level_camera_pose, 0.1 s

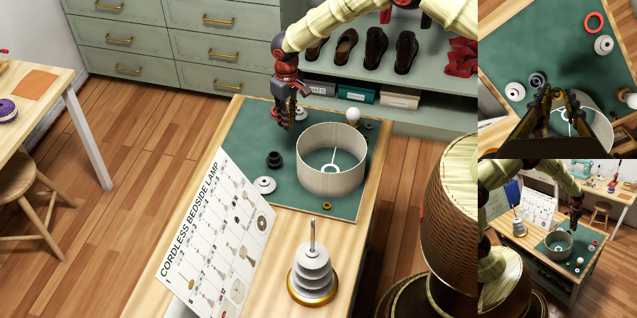R 38 1218 1229, 0 100 -1, 75 1 67, 24. Base. Camera 1383, -7 75 66, 100 9 0
R509805557500600499575501567024 B500500500

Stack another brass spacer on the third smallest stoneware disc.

R510790551501600499574500567019
